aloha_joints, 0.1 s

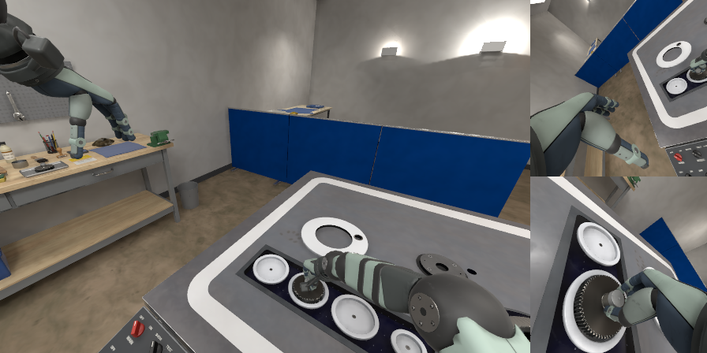R joints 111 -9 18 64 4 -12 -19, 655 -6 38, 0 0 -100, 89 46 0, 9, tips 12 25 104, 14 56 105, 6 37 56, -9 34 51. L joints 170 11 -40 49 -82 -68 45, 433 358 538, 0 0 -100, -100 0 0, 81, tips 13 10 103, 18 -89 104, 3 -89 105, -11 -90 102. Torso joints 726. Base. Camera 145 22 643, 88 20 -42, 22 -97 0
[2.969, 0.200, -0.704, 0.859, -1.435, -1.188, 0.788, 1.00, 0.013, 0.010, 0.103, 0.018, -0.089, 0.104, 0.003, -0.089, 0.105, -0.011, -0.090, 0.102, 1.939, -0.154, 0.314, 1.109, 0.064, -0.202, -0.331, 0.11, 0.012, 0.025, 0.104, 0.014, 0.056, 0.105, 0.006, 0.037, 0.056, -0.009, 0.034, 0.051, 0.726, 0.000, 0.000, 0.000]

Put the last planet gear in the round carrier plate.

[2.969, 0.201, -0.704, 0.858, -1.435, -1.187, 0.788, 1.00, 0.013, 0.010, 0.103, 0.018, -0.089, 0.104, 0.003, -0.089, 0.105, -0.011, -0.090, 0.102, 1.940, -0.155, 0.315, 1.109, 0.064, -0.204, -0.331, 0.11, 0.012, 0.024, 0.104, 0.014, 0.057, 0.105, 0.006, 0.037, 0.058, -0.009, 0.034, 0.051, 0.726, 0.000, 0.000, 0.000]
